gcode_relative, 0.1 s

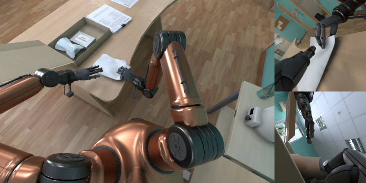R 489 -25 775, 75 49 -46, 26 42 87, 0, tips 14 30 105, 17 42 106, 3 39 105, -11 39 102. L 456 134 797, 9 -15 -99, -46 87 -17, 24, tips 46 -87 62, 22 -120 81, 4 -126 89, -15 -123 81. Camera 39 -16 1400, 43 -12 -90, -26 -97 0

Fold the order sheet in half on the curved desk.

T1 G91 G1 X0.1 Y0.3 Z1.9 A0.0 B0.0 C0.0 S22.6
T1 M100 (thumb) 0.1 -9.0 0.4
T1 M100 (index) 0.2 7.2 0.1
T1 M100 (middle) -0.2 9.4 0.8
T1 M100 (ring) 0.4 5.7 -0.4
T2 G91 G1 X10.9 Y-11.2 Z-9.7
